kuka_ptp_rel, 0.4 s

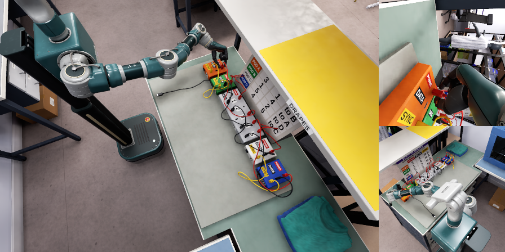R joints 75 -2 -95 43 26 -86 37, 714 -66 891, -4 -77 -64, 100 0 -6, 9, tips 15 30 124, 15 64 125, 6 43 71, -10 40 63, -22 39 57. Torso joints 704. Base. Camera 325 -691 1723, 9 37 -92, 94 -35 -5

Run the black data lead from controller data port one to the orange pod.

PTP_REL {A1 0.28, A2 -0.66, A3 0.20, A4 -0.56, A5 0.11, A6 -0.23, A7 -0.30}
GRIP(9.5)
SET_thumb({thumb_x 0.0, thumb_y -1.0, thumb_z 0.0})
SET_index({index_x 0.1, index_y 1.5, index_z 0.1})
SET_middle({middle_x 0.3, middle_y -0.4, middle_z 2.2})
SET_ring({ring_x 0.0, ring_y -0.1, ring_z 2.8})
SET_little({little_x -0.4, little_y 0.1, little_z 1.1})
